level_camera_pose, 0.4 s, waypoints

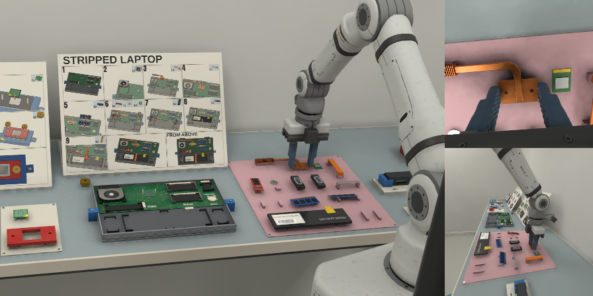R 283 903 1717, 0 100 0, 97 0 26, 43. Base. Camera 923, 4 46 89, 100 -8 0
R571726679500600500597500526043 B500500500

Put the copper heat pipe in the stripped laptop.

R569720679500600500597500526033 B499500500
